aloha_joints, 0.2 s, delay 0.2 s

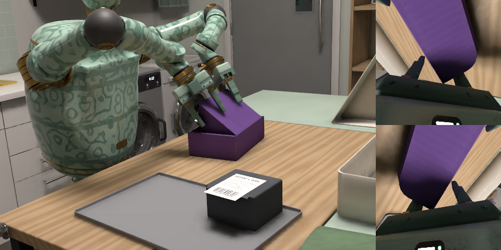R joints 124 16 -111 117 -133 79 -48, 494 -6 121, 53 12 -84, 60 65 47, 64. L joints 128 48 -118 131 -134 73 -62, 494 166 120, 52 -12 -85, -61 65 -46, 66. Torso joints 266. Base. Camera 1077 -1191 459, -47 84 -26, 88 47 -6
[2.228, 0.830, -2.059, 2.284, -2.345, 1.279, -1.091, 0.60, 2.163, 0.283, -1.935, 2.039, -2.327, 1.381, -0.833, 0.58, 0.266, 0.000, 0.000, 0.000]

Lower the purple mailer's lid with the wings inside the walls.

[2.223, 0.828, -2.063, 2.292, -2.371, 1.284, -1.070, 0.60, 2.159, 0.275, -1.946, 2.045, -2.353, 1.387, -0.811, 0.61, 0.266, 0.000, 0.000, 0.000]
